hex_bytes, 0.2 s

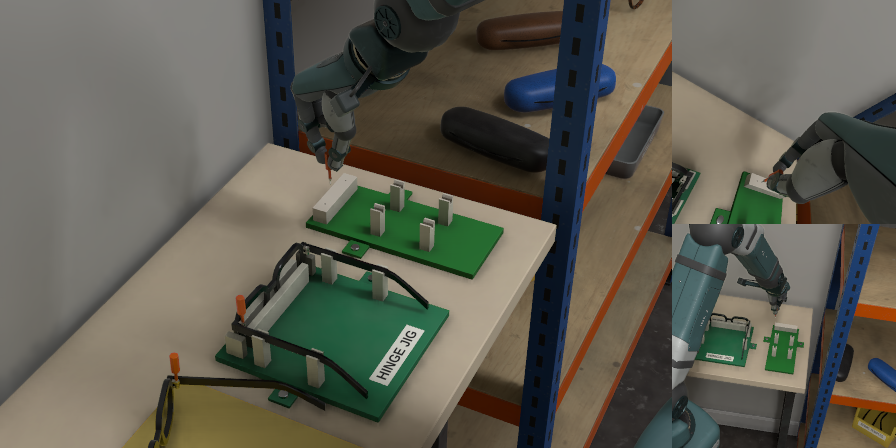R -27 671 973, 2 100 2, -68 0 73, 0, tips 15 38 124, 16 56 126, 6 44 64. Camera 775, -2 62 79, 100 3 0

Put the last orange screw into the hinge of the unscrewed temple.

9B06F57F980481C763FFF80080080080080080080180E7ED
